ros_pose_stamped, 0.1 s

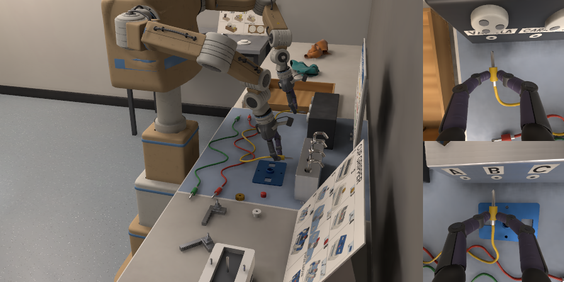R 462 -144 919, 31 16 -94, 0 -99 -17, 8, tips 0 -13 145, 0 11 145. L 461 269 918, 32 -1 -95, 1 -100 1, 9, tips 0 13 145, 0 -12 146. Base. Camera 647 -1442 1647, -28 84 -46, 95 30 -2
right_pose: {position: {x: 0.4624, y: -0.1444, z: 0.9190}, orientation: {x: -0.984, y: 0.011, z: -0.156, w: 0.082}}
right_gripper: {position: 0.0082}
right_thumb: {thumb_x: 0.0000, thumb_y: -0.0135, thumb_z: 0.1447}
right_index: {index_x: 0.0000, index_y: 0.0113, index_z: 0.1449}
left_pose: {position: {x: 0.4609, y: 0.2690, z: 0.9181}, orientation: {x: 0.986, y: 0.004, z: 0.164, w: 0.004}}
left_gripper: {position: 0.0091}
left_thumb: {thumb_x: 0.0000, thumb_y: 0.0134, thumb_z: 0.1455}
left_index: {index_x: 0.0000, index_y: -0.0123, index_z: 0.1458}
base: {forward: 0.0000, left: 0.0000, turn_left: 0.000}

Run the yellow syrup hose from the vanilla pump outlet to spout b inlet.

right_pose: {position: {x: 0.4623, y: -0.1446, z: 0.9191}, orientation: {x: -0.984, y: 0.011, z: -0.156, w: 0.082}}
right_gripper: {position: 0.0000}
right_thumb: {thumb_x: 0.0000, thumb_y: 0.0005, thumb_z: 0.1382}
right_index: {index_x: 0.0000, index_y: -0.0088, index_z: 0.1347}
left_pose: {position: {x: 0.4609, y: 0.2690, z: 0.9182}, orientation: {x: 0.986, y: 0.004, z: 0.164, w: 0.005}}
left_gripper: {position: 0.0000}
left_thumb: {thumb_x: 0.0000, thumb_y: -0.0026, thumb_z: 0.1383}
left_index: {index_x: 0.0000, index_y: 0.0115, index_z: 0.1338}
base: {forward: 0.0002, left: 0.0000, turn_left: 0.000}
